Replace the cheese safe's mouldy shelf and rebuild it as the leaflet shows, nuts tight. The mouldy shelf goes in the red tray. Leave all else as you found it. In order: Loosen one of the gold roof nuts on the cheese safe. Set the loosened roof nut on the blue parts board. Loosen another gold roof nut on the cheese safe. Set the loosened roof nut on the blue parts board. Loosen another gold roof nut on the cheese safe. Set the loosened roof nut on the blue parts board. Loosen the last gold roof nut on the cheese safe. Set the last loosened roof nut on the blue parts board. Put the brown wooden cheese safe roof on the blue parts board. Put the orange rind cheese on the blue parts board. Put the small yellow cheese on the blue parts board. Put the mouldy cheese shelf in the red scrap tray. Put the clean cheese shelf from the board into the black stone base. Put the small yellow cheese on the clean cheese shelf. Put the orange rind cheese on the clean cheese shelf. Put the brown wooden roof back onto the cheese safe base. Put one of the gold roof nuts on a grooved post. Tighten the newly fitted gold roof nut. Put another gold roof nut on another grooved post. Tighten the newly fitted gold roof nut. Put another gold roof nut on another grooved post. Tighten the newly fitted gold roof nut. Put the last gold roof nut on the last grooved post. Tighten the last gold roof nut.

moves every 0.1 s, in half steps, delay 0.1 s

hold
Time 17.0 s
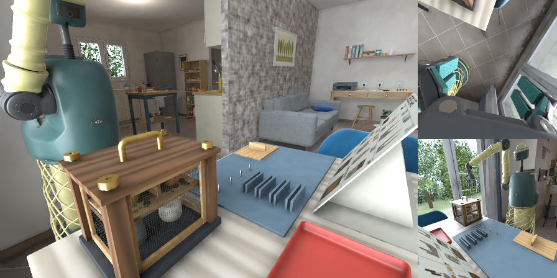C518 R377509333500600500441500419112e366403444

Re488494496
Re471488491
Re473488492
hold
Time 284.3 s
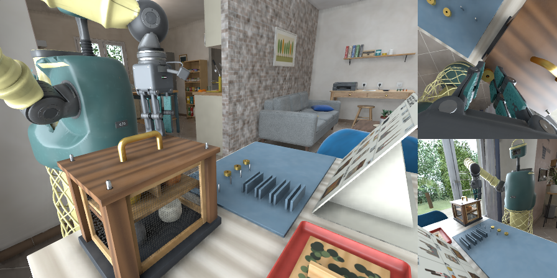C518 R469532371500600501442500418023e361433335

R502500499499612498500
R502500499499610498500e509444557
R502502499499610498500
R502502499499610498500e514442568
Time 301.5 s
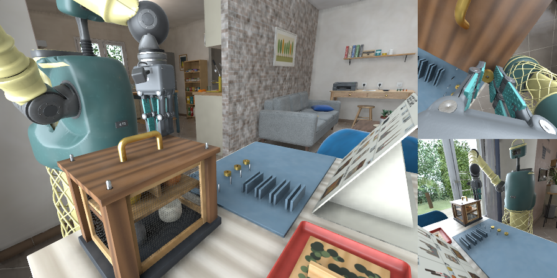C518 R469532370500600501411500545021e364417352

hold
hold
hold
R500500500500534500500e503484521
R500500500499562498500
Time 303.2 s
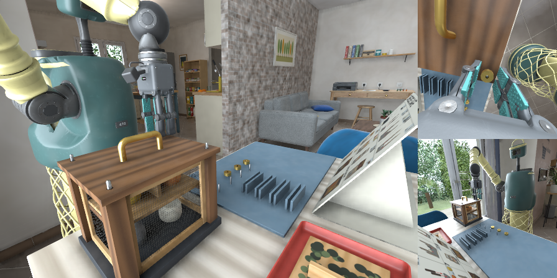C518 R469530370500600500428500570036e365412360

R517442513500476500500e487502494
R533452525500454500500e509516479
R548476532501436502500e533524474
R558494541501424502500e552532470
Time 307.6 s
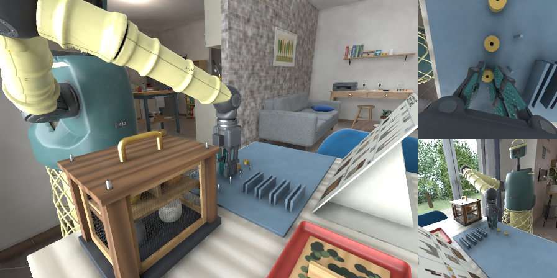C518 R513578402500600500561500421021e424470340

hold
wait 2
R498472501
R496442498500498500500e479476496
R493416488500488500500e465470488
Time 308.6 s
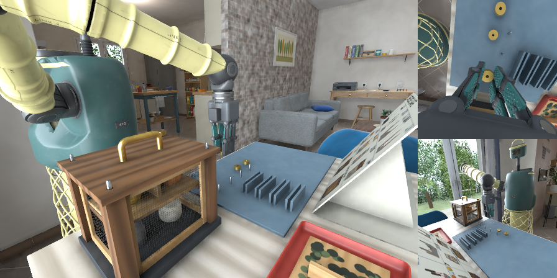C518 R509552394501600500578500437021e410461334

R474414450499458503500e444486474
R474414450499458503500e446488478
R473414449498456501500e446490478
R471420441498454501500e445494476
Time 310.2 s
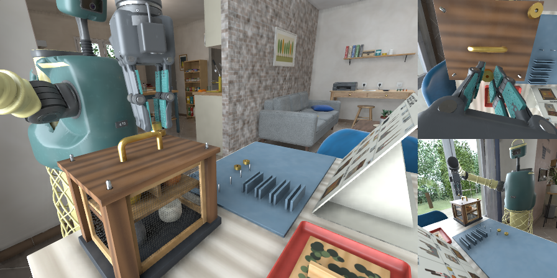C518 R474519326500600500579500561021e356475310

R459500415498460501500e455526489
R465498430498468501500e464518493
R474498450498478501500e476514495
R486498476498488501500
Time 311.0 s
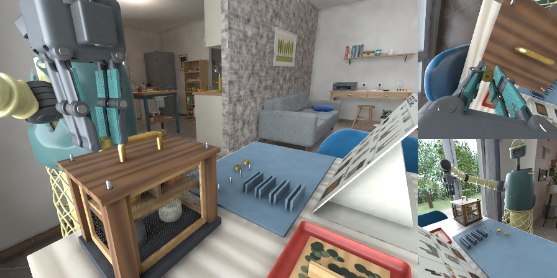C518 R465519309500600500559500580021e347480308

hold
hold
R502522496
R507544492
R505546493
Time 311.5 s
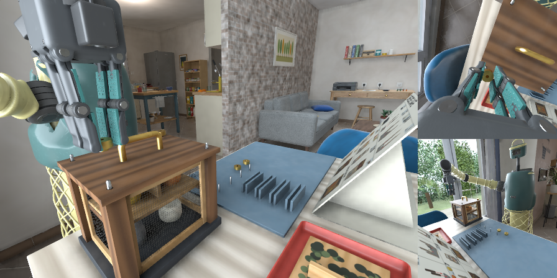C518 R466522309500600500560500580021e347482307

R502534496
R500524500
R499516503
hold
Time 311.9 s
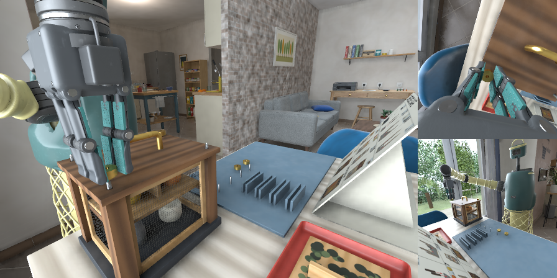C518 R466530308500600500560500580021e347483307

R501502502
hold
hold
R501504502
R501510502500508500500
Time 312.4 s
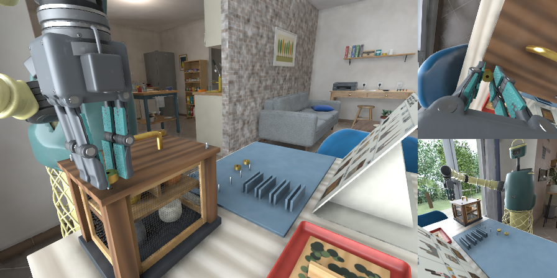C518 R466530308500600500560500580021e347484307

R501510502500544500500e499506498
R501504502500582500500
R501504502502600499500
R501504502501604497500e497494502
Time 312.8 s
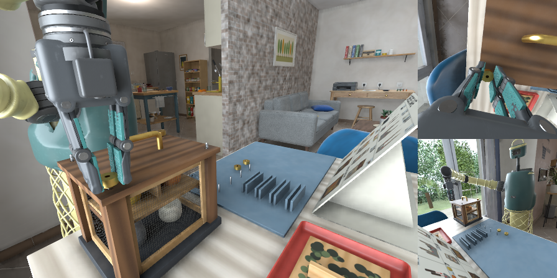C518 R466532308500600500582500557021e347483307

R501504502501606497500
R501504502502604499500e501494502
R501504502502604499500
R501504502501604497500e499492503
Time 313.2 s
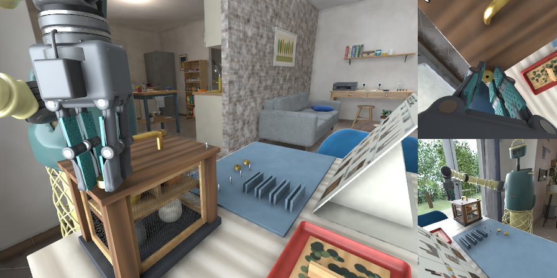C518 R466532308500600500596500473021e346481308

R501504502501606497500
R501502502502606499500e499490503
R501502502500604500500
R501502502500604500500e499492503
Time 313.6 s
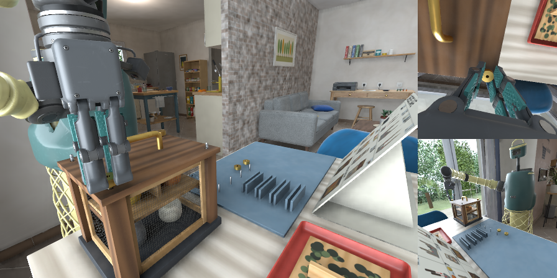C518 R466532308500600500549500413020e346478309

R501504502501604497500
R501504502501604497500
R501504502502604499500e500488504
R501502502502602499500
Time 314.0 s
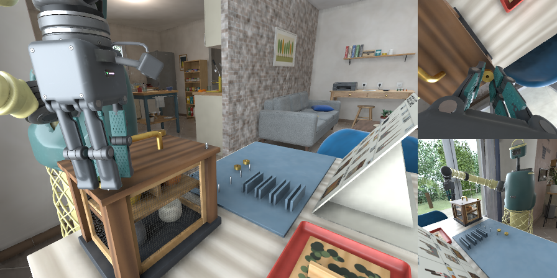C518 R466532308500600500482500402020e346476309

R501502502502604499500e502490503
R501504502502604499500
R501504502502602499500e500488504
R501504502501602497500
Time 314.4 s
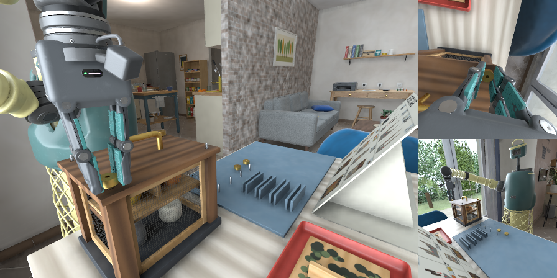C518 R466532308500600500412500452020e346472311

R501504502501604497500e499486505
R501504502501604497500
R501502502502604499500e499486505
R501502502501604497500
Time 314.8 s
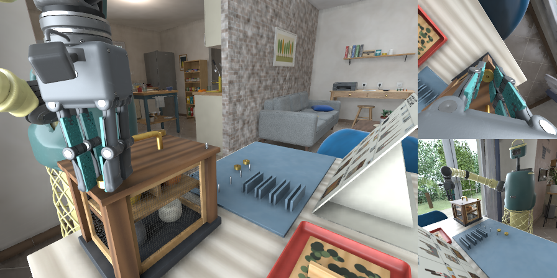C518 R466532308500600500404500528020e346468312

R501504502501602497500e500484507
R501504502501604497500
R501504502502602499500e502484508
R501504502500572500500
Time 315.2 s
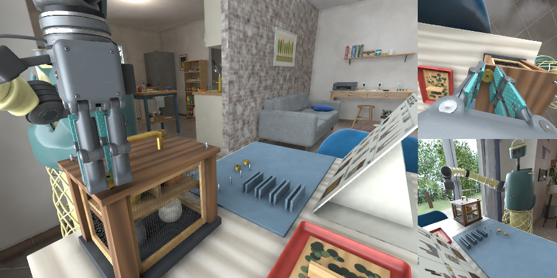C518 R466532308500600500452500588020e347464314

R501502502500530500500
hold
hold
R501504502500496500512
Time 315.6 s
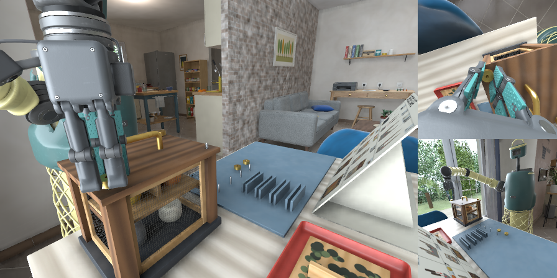C518 R466532308500600500473500596020e347463315

R501504502500490500500
R501502502500462500500e499512494
R500498500500432500500
R500496500500412500500e497520490
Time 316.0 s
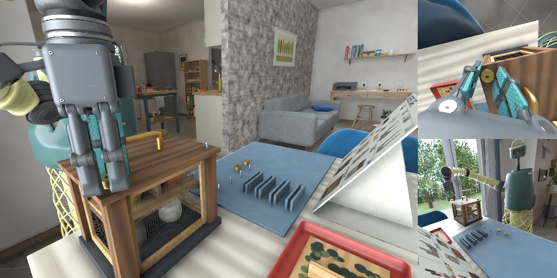C518 R466532308500600500461500592033e347464314

R501496502500400500500
R501496502498396501500e498520492
R501496502498396501500
R501498502499396503500e500518493
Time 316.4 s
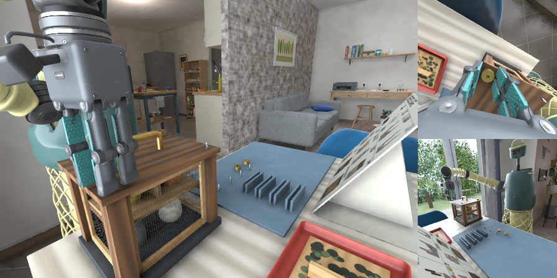C518 R466532308500600500406500533033e346469312

R500498500500396500500
R498500501500396500500e498520492
R499498503498398501500
R501500502498398501500e503516494
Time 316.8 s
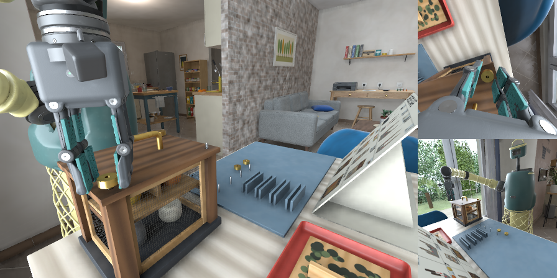C518 R466531308500600500410500456033e346473311

R501500502499400503500
R500500500499400503500e501516495
R501498502500400500500
R501500502500400500500
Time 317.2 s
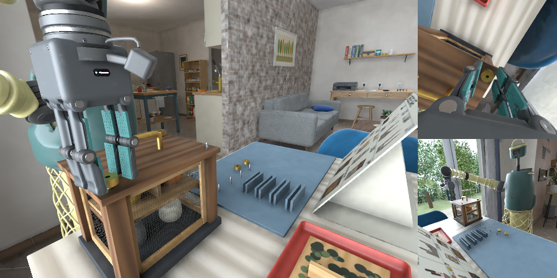C518 R466531308500600500457500410033e346475310

R501498502498400501500e501514495
R501500502498400501500
R500500500498402501500
R498498501498400501500e498512497
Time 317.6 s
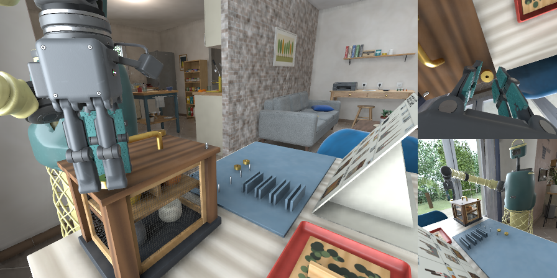C518 R466532308500600500531500405033e346478309

R499498503499400503500
R501500502501400502500e502512496
R503500501500400500500
R501500502498400501500e500514496
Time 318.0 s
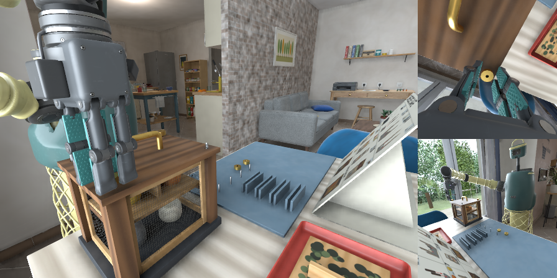C518 R466532308500600501592500461033e346481308

R499498503498402501500
R501500502500400500500
R500498500500400500500e501510497
R498498501498402501500
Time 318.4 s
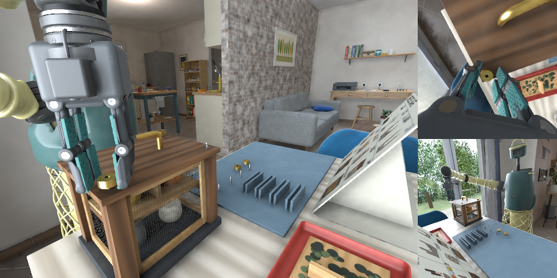C518 R466532308500600500593500536033e347483307

R501500502498402501500e502514496
R501500502499400503500
R500500500499402503500
R499498503500434500500
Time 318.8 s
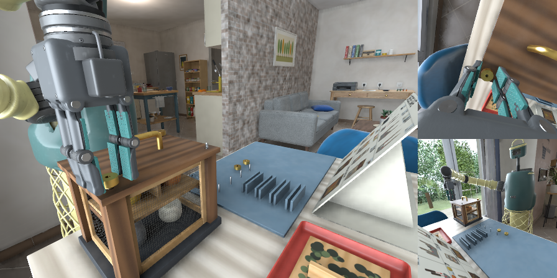C518 R466532308500600500543500590033e347485307

R499498503
R500500500500496500500
Re501510497
R501500502
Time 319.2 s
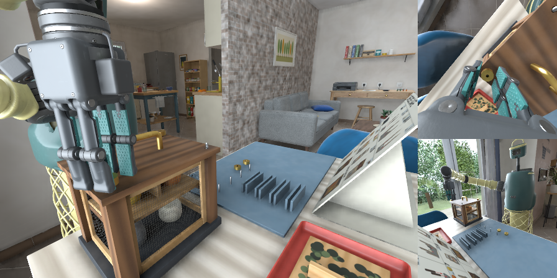C518 R466532308500600500524500597033e347486306

hold
hold
hold
R501498502500502500479
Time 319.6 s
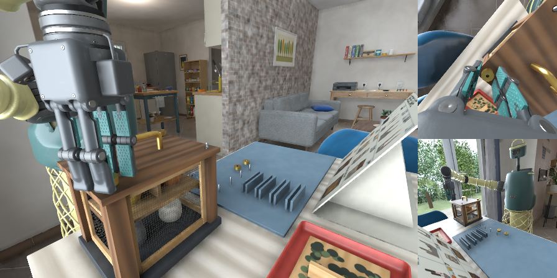C518 R466532308500600500524500597033e347486306

R501498502500510500500
R499498503500538500500
R501498502499566498500
R501498502500584500500e498496501
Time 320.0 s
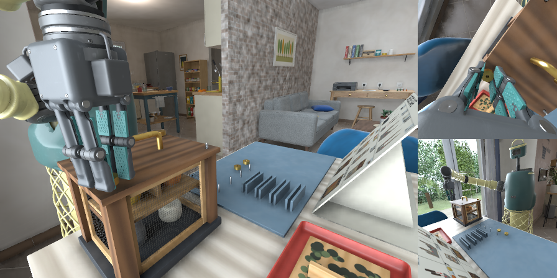C518 R466532308500600500550500587021e347485307

R501500502502596499500
R501498502501600497500
R501498502499600498500
R501498502500600500500e499492503
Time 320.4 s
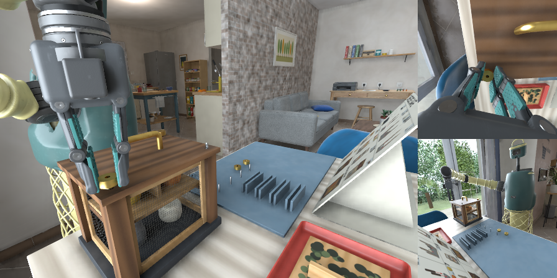C518 R466532308500600500595500530021e347482307

R501498502502600499500
R501498502501600497500e498496501
R501498502499598498500
R501500502499600498500
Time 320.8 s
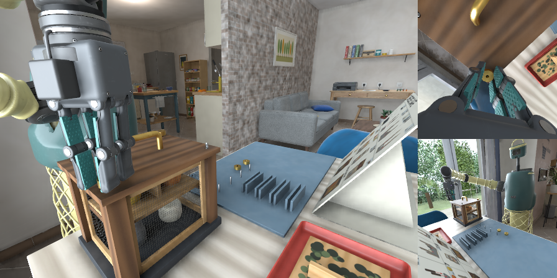C518 R466532308500600500590500457021e347481308

R501500502501600497500e498490504
R501500502501598497500
R501498502501600497500e499492503
R501498502499600498500
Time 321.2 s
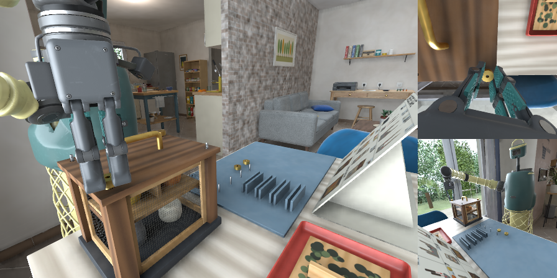C518 R466532308500600500535500406021e346478309

R501498502500598500500e499490503
R501500502499598498500
R501500502499600498500
R501500502501600497500e500488504
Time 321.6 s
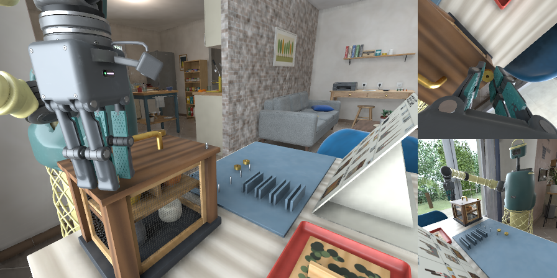C518 R466532308500600500461500408021e346475310

R501500502502602499500
R501500502502602499500e500490504
R501500502501602497500
R501500502501604497500e499486505
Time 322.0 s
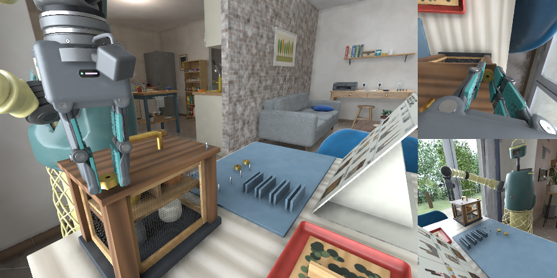C518 R466532308500600500408500462021e346472311

R501500502501606497500
R501500502502604499500e500486504
R501500502502604499500
R501500502501604497500e500484507
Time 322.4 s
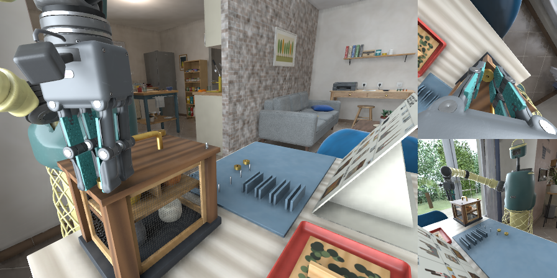C518 R466532308500600500408500539021e346468312

R501500502499604498500e500486507
R501500502499606498500
R501500502499600498500e498480508
R501500502499564498500
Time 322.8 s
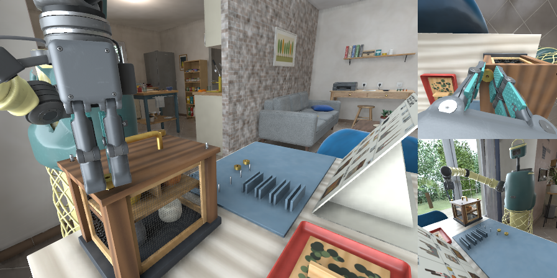C518 R466532308499600500462500593021e347464314

hold
R501498502499504498500
hold
hold
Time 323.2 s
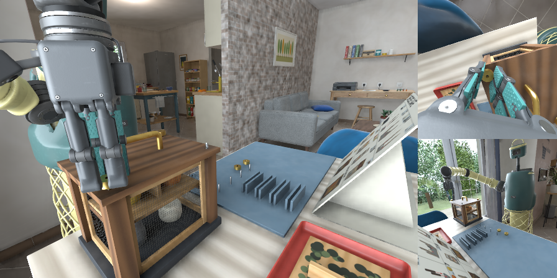C518 R466532308500600500473500596021e347463314

R501498502500498500512
R501498502500492500500
R501500502500474500500
R500500500500452500500e496514493
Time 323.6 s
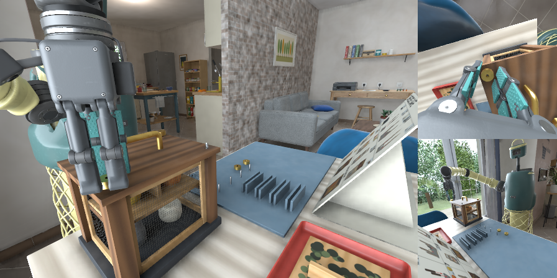C518 R466532308500600500464500593033e347464314

R500500500500426500500
R500500500500408500500e498520492
R501498502498398501500
R499498503498396501500e498520492
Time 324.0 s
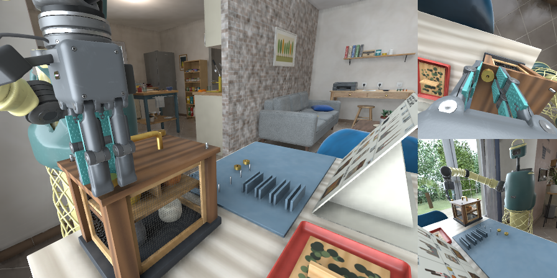C518 R466532307500600500415500552033e346467313

R499500503498394501500
R500502500500396500500e499522491
R501498502501396502500
R501500502499396503500e500518493
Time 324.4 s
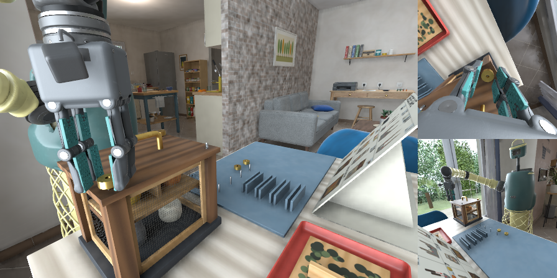C518 R466532308500600500403500476033e346472311

R501498502498396501500
R501500502500398500500e499516494
R501498502500400500500
R500500500498402501500e501516495
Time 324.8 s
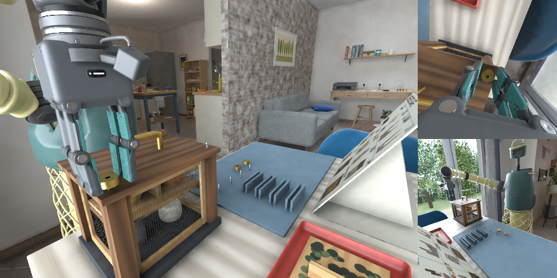C518 R466532308500600500448501415033e346475310

R498500501498400501500
R501500502498400501500e501514495
R501498502498400501500
R501500502499402503500e502514496
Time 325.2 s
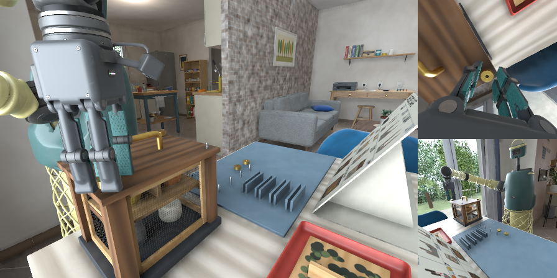C518 R466532308500600500522500402033e346478309

R499498503499402503500
R501498502500400500500
R501498502500402500500e500512496
R501500502498402501500
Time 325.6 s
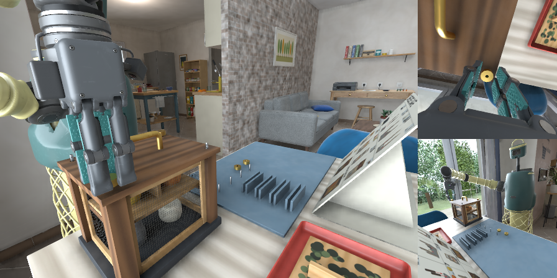C518 R466532308500600500577500436033e346479308

R500500500498400501500e500512496
R498500501499400503500
R499500503501400502500e501512497
R501498502500400500500
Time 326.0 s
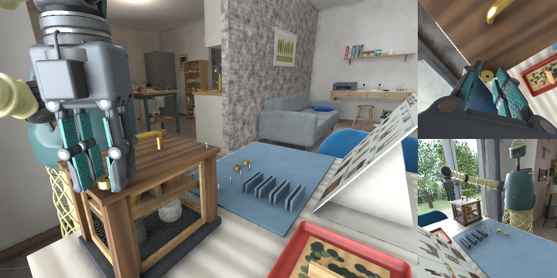C518 R466532308500600500599500517033e347483307

R500498500500402500500e501510497
R501498502498406501500
R501500502498442501500
R501500502500480500500
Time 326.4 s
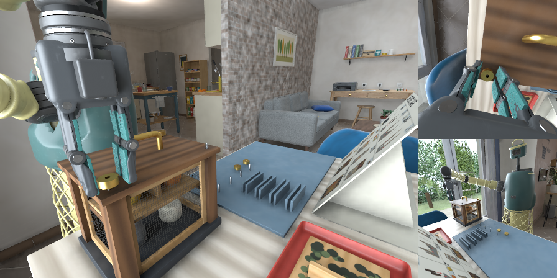C518 R466532308500600500570500571033e347484307

hold
hold
R501498502500504500479
R501498502500508500500
